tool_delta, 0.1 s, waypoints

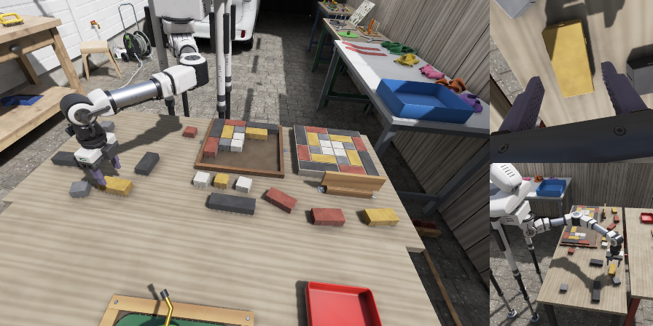R -394 531 504, -1 100 1, 19 0 98, 64. Base. Camera 1405, 4 68 74, 100 -6 0

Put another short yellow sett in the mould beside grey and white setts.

R499500532500500500500 B500500500
